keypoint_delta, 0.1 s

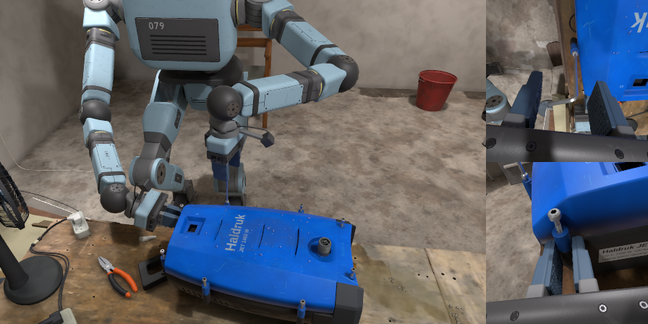R -173 641 659, 95 27 -17, -18 0 -98, 15. L -45 505 696, 0 100 0, -40 0 -92, 52. Camera 742, -1 57 82, 100 1 0

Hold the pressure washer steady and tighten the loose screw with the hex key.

R500500500497500486502500514 L500500500536500494464500506
